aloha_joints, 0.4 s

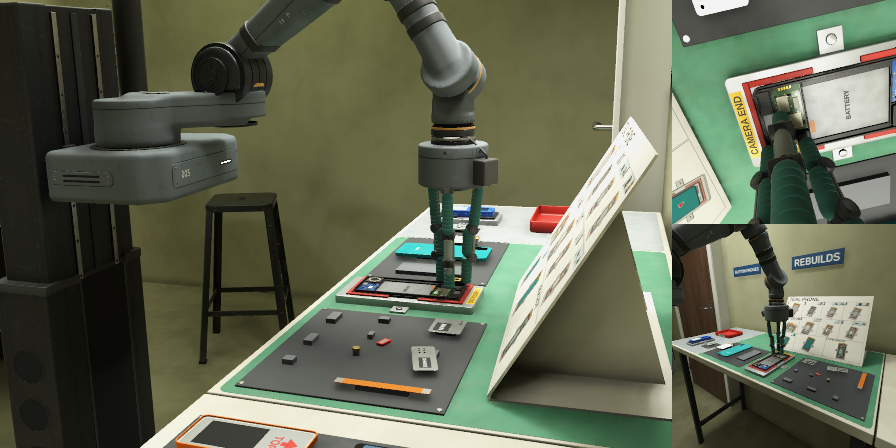R joints -34 41 45 104 -9 36 43, 566 41 34, 0 0 -100, -86 -50 0, 28. Torso joints 807. Base. Camera 781 -1026 358, -34 91 -22, 94 34 -3
[-0.592, 0.716, 0.782, 1.813, -0.162, 0.633, 0.758, 0.22, 0.807, 0.000, 0.000, 0.000]

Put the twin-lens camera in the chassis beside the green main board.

[-0.593, 0.716, 0.792, 1.811, -0.158, 0.623, 0.761, 0.20, 0.807, 0.000, 0.000, 0.000]
